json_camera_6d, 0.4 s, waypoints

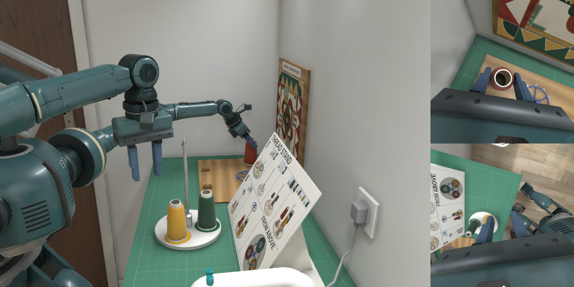R -143 60 735, 1 94 33, -86 18 -48, 36. L 157 -1 1497, 60 69 41, 24 34 -91, 48. Base. Camera 605, -1 -94 -33
{"right": {"position": [-0.143, 0.060, 0.735], "rotation": [0.512, 0.282, -0.812, -0.859, 0.179, -0.479], "gripper": 0.036}, "left": {"position": [0.157, -0.001, 1.497], "rotation": [0.764, -0.644, -0.036, 0.241, 0.337, -0.910], "gripper": 0.048}, "base": [0.000, 0.000, 0.000]}

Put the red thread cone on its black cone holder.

{"right": {"position": [-0.143, 0.059, 0.735], "rotation": [0.512, 0.282, -0.812, -0.859, 0.180, -0.479], "gripper": 0.036}, "left": {"position": [0.116, -0.074, 1.408], "rotation": [0.783, -0.586, -0.209, 0.014, 0.352, -0.936], "gripper": 0.044}, "base": [0.000, 0.000, 0.000]}
